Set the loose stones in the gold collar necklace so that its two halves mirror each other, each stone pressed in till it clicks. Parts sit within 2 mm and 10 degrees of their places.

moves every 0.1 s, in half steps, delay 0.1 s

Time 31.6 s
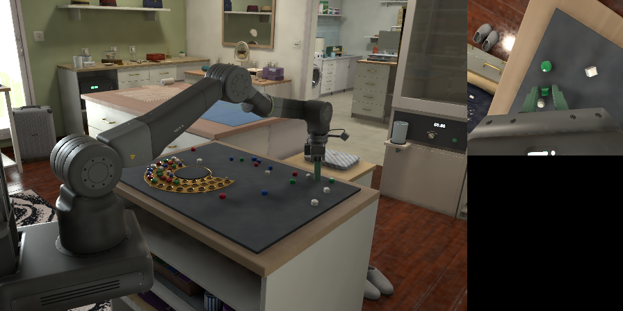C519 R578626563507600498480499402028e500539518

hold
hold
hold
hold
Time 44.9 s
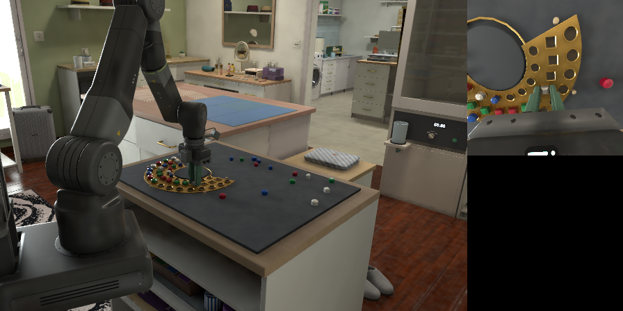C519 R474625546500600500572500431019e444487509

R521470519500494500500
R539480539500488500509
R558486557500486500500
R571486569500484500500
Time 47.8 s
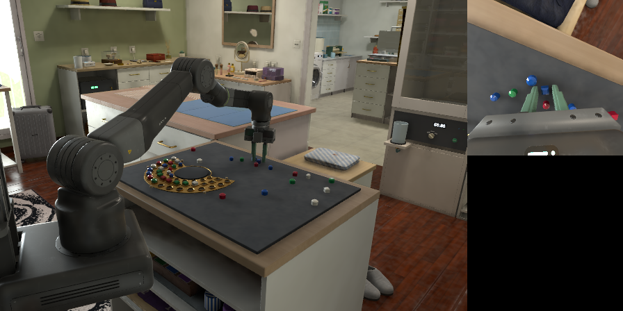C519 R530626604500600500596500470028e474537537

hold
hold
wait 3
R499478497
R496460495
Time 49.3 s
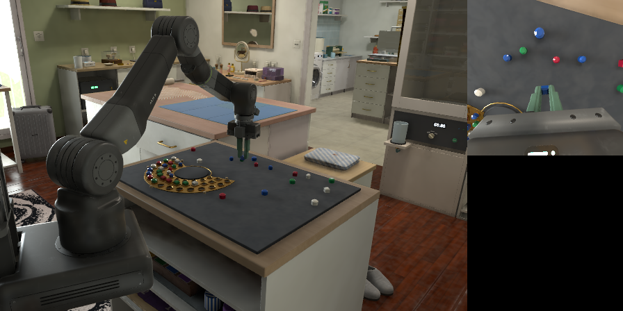C519 R512616584500600500589500455014e463507524

R433500424500516500500
R434504423499516502500
R434508423499516502500
R435512426500516500500
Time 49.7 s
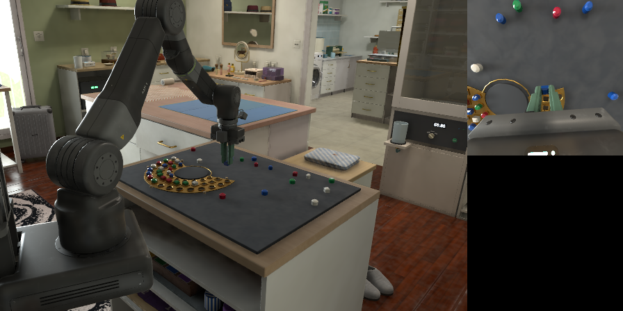C519 R496616566500600500582500443014e454492513

R440514429500516500500
R447516436499514502500
R460514453499512502500
R473512469500512500500
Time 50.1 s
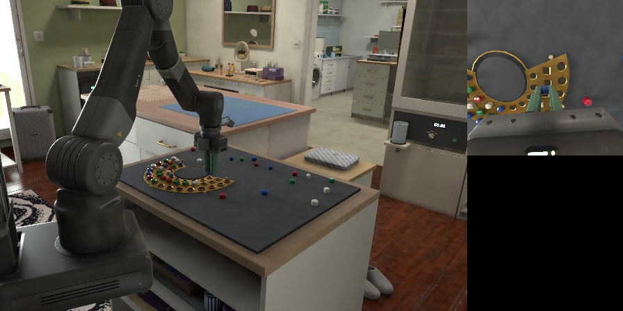C519 R484619551500600500575500434014e448487508

R485508483
hold
hold
hold
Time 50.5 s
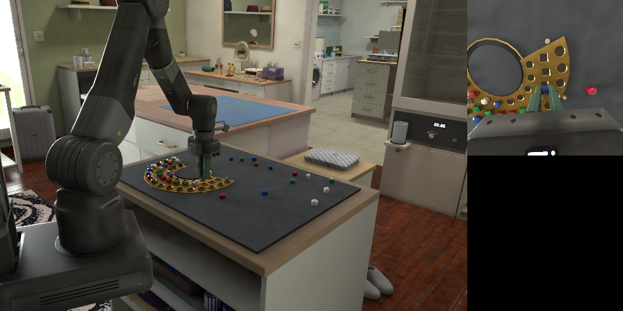C519 R481620548500600500572500431014e448487508

R500510500
R499518502
R499520502
R500518500
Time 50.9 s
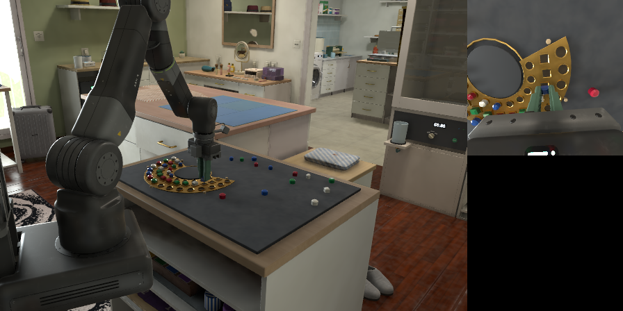C519 R481623549500600500572500431014e448488509

R499516497
R499516497
R501514498
R500518500
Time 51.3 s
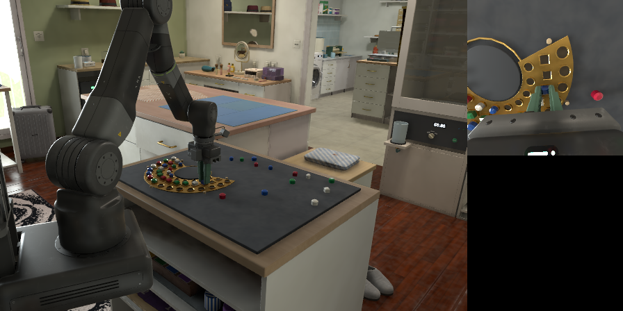C519 R481625549500600500572500431014e449490512

hold
R500518500
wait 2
R500510500
R500502500500500500510
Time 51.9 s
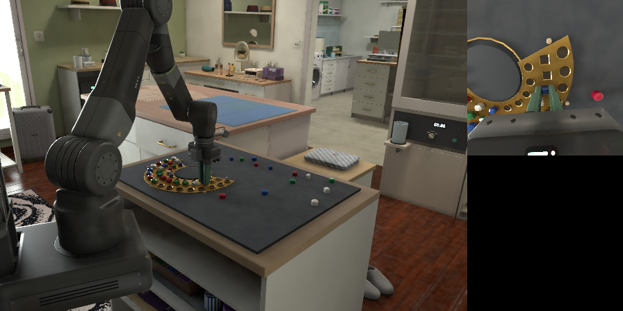C519 R481625549500600500572500431014e449490512

R500502500500500500505
hold
hold
hold
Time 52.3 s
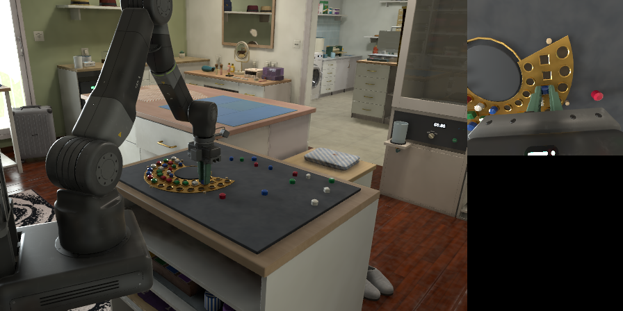C519 R481625549500600500572500431019e449490512

R499500497
R499496497
R499482497
R504468498
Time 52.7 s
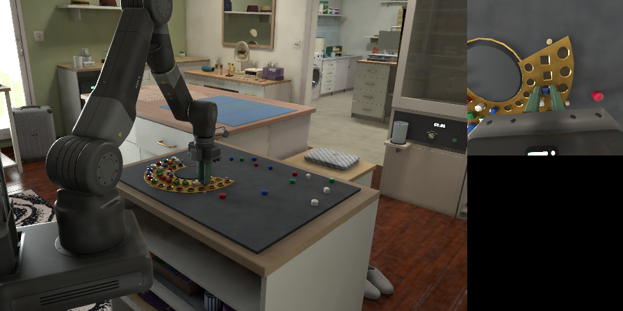C519 R481625549500600500572500431019e449489511

R528470505500494500500
R556480514500488500509
R582486523500486500500
R597486528500486500500
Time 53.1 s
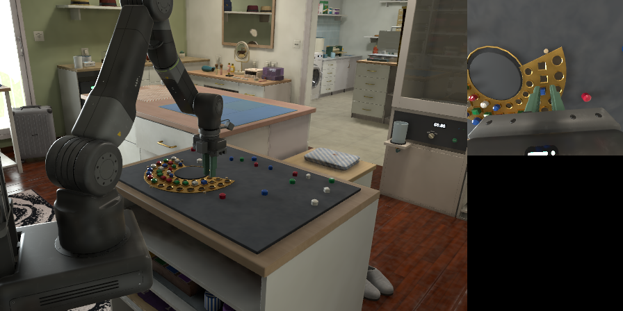C519 R490619552500600500576500435019e453489509

R606488530500486500500
R606492530501484498500
R604496528501484498500
R604500528501484498500
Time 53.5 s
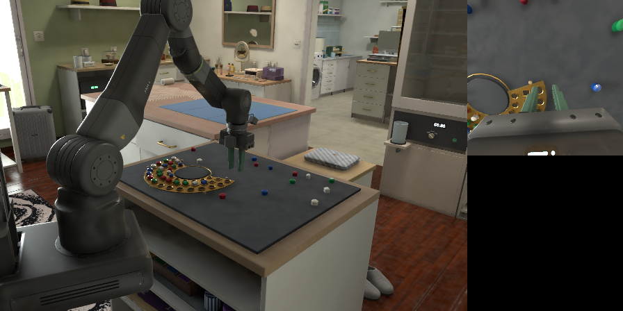C519 R513616559500600500583500445028e466497512

R604504528500486500500
R603506530500486500500
R603510530501484498500
R603512527501484498500
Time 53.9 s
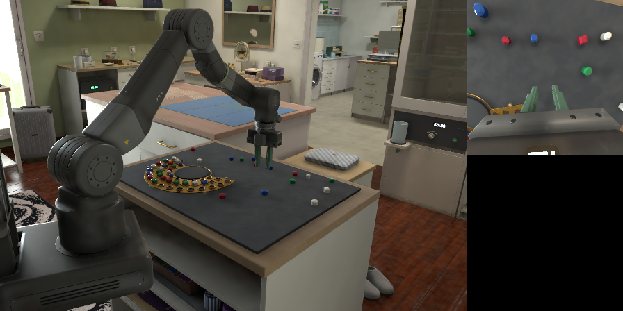C519 R536617566499600500589501455028e479510517

R597516526501486498500
R586518523501486498500
R563516517501486498500
R541512511501490498500
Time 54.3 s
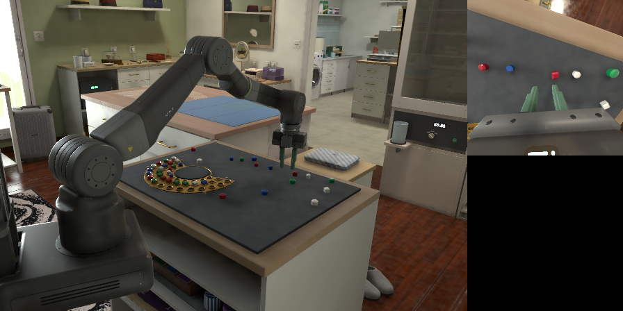C519 R557620572499600500594500465028e490527521

R521504505501494498500
R506502499
hold
hold
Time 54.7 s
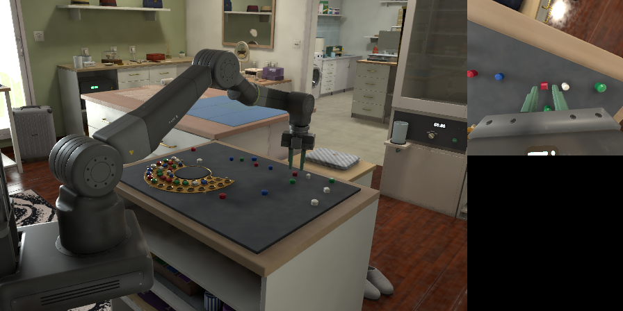C519 R561621573500600500595500469028e491530521

R497514501
R497526501
R497526501
R498514499
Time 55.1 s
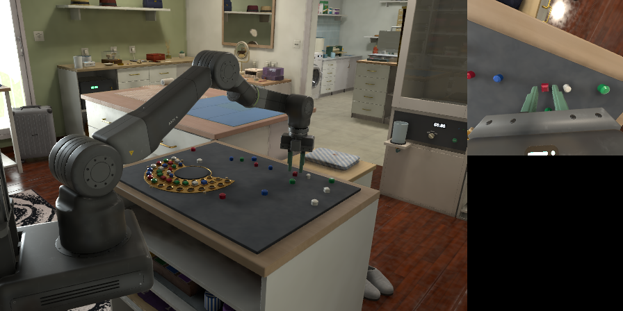C519 R560624573500600500595500469028e491531522

hold
R499500497
R499500497500500500472
hold
hold
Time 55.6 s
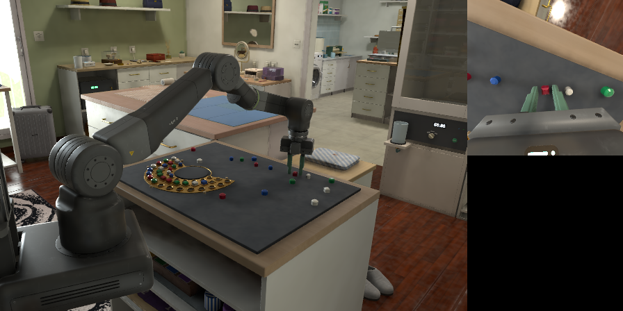C519 R560626573500600500595500469028e492532522

hold
hold
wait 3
R498480499
R495460497500502500500
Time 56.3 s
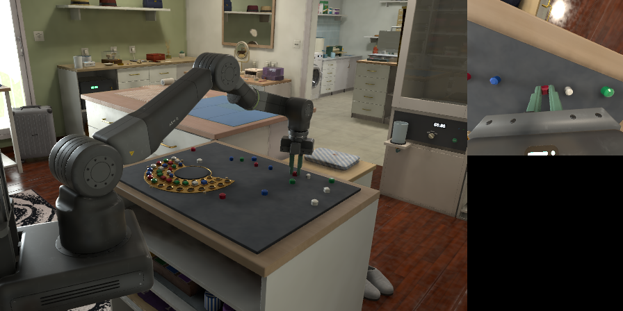C519 R560626573500600500595500469014e492532522

R472462491500506500500
R446476482500510500500
R424482476500514500500
R409484473500516500500
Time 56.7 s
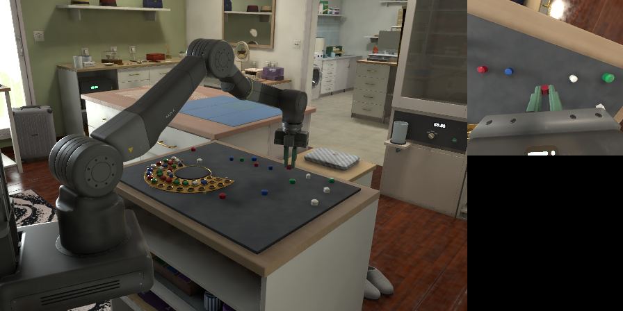C519 R550618571500600500593500462014e485519519

R403486472500516500500
R401490471499514502500
R404494470499514502500
R403498472500516500500
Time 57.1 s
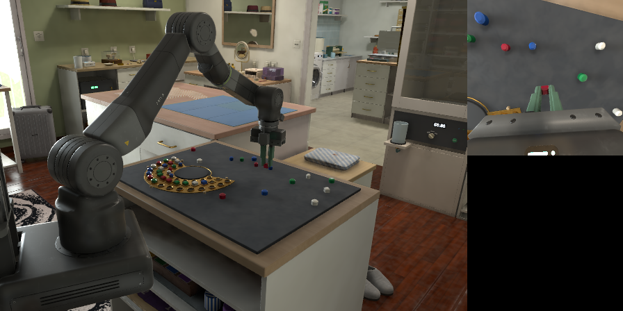C519 R529616565500600500588500452014e472504515

R401500471500516500500
R401504471502516501500
R403508472502516501500
R406512471499514502500
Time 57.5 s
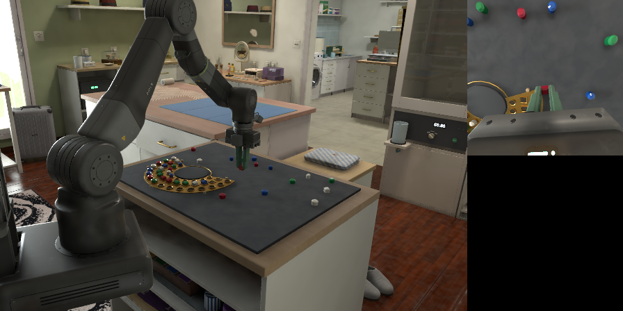C519 R507616559501600501581500441014e461494511

R410514472499514502500
R418516475500514500500
R438514481500512500500
R460512487499510502500
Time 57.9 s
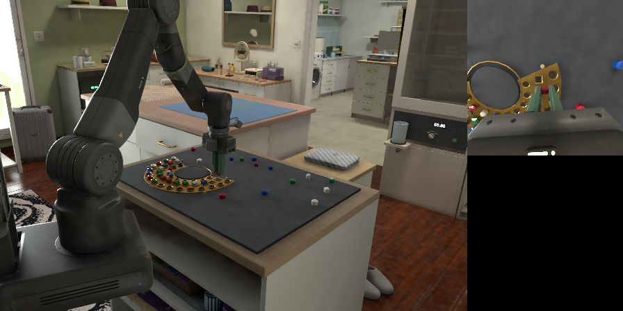C519 R490620554501600500574499433014e452490510

R481506492
R493502495502502501500
hold
hold
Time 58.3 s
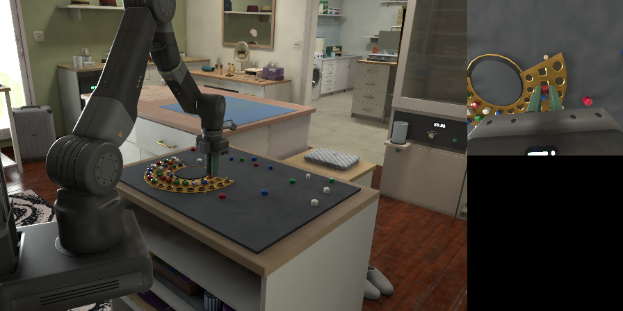C519 R487620553500600500572500431014e451489510

R501510503
R501520503
R499520502
R498518499
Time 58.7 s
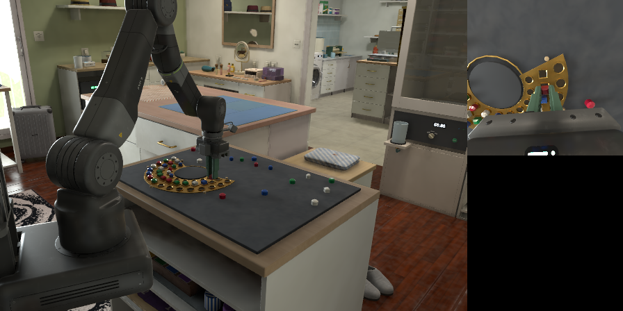C519 R488623554500600500572500431014e452491512

R499516497
R499516497
R499514497
R499518497
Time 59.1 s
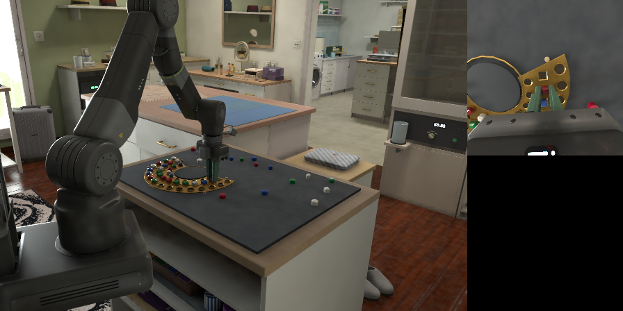C519 R488625553500600500572500431014e453492513

R499520497
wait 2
R500510500
R500504500500500500510
R500502500500500500505
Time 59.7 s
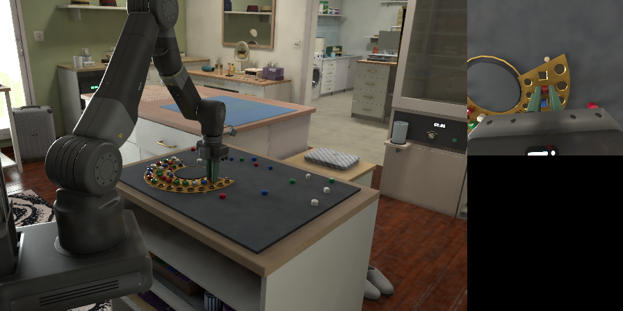C519 R488625553500600500572500431014e453492514

hold
R499502497
hold
hold
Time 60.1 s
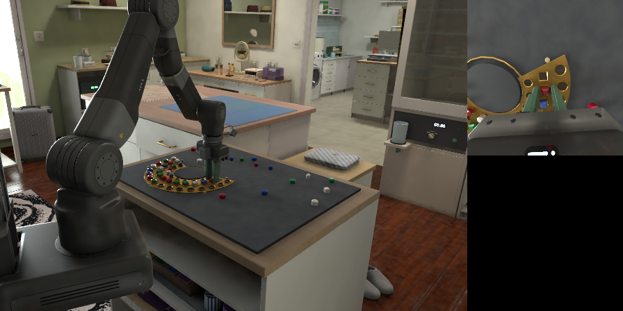C519 R488626554500600500572500431019e453492514

R499498497
R498482499
R504466498500502500500
R529468493500508500500
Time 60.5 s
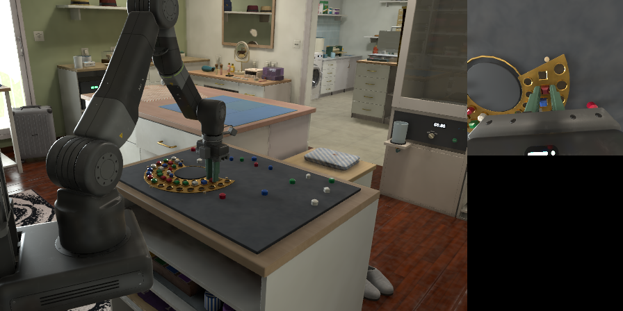C519 R488624554500600500572500431019e452492513

R558480487500516500509
R585488483500520500500
R600488482500520500500
R607490482500520500500
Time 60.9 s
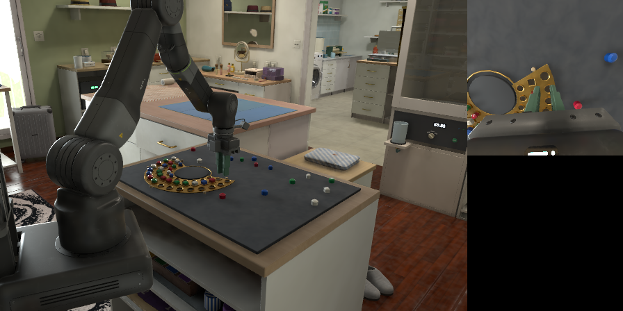C519 R502618551499600500563500423019e461491508

R607492482501520498500
R606494481499522497500
R607496479498522499500
R609500480500522500500
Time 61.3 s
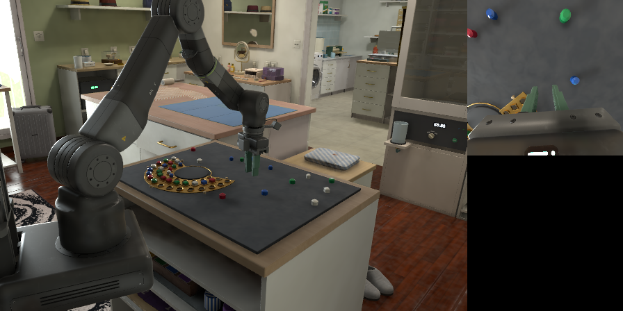C519 R523616548500600500552500415028e470495507

R607502482501520498500
R606506481501520498500
R606508481500522500500
R606510481500522500500
